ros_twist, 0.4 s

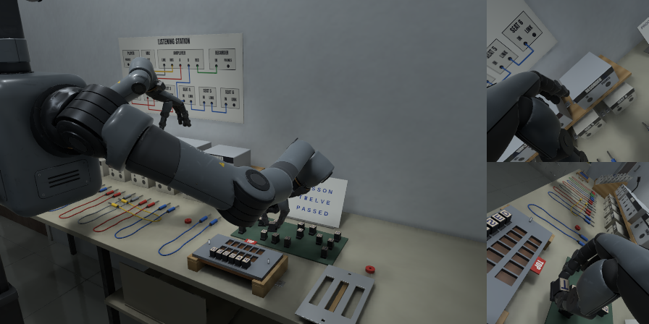R 563 -264 110, -6 8 -99, -7 99 8, 6, tips 16 30 123, 25 61 125, 6 44 67, -13 41 60. L 582 168 346, 0 0 -100, -100 0 0, 96, tips 17 13 122, 29 -106 123, 6 -107 125, -18 -107 121. Base. Camera -225 -776 607, 75 59 -31, 61 -79 -1

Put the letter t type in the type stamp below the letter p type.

right_twist: {linear: {x: -0.125, y: -0.009, z: 0.000}, angular: {x: 0.02, y: 0.29, z: 1.36}}
right_gripper: {position: 0.000}
right_thumb: {thumb_x: 0.000, thumb_y: 0.000, thumb_z: 0.000}
right_index: {index_x: 0.000, index_y: 0.000, index_z: 0.000}
right_middle: {middle_x: 0.000, middle_y: 0.000, middle_z: 0.000}
right_ring: {ring_x: 0.000, ring_y: 0.000, ring_z: 0.000}
left_twist: {linear: {x: 0.000, y: 0.000, z: 0.000}, angular: {x: 0.00, y: 0.00, z: 0.00}}
left_gripper: {position: 0.096}
left_thumb: {thumb_x: 0.000, thumb_y: 0.000, thumb_z: 0.000}
left_index: {index_x: 0.000, index_y: 0.000, index_z: 0.000}
left_middle: {middle_x: 0.000, middle_y: 0.000, middle_z: 0.000}
left_ring: {ring_x: 0.000, ring_y: 0.000, ring_z: 0.000}
cmd_vel: {linear: {x: 0.000, y: 0.000}, angular: {z: 0.000}}
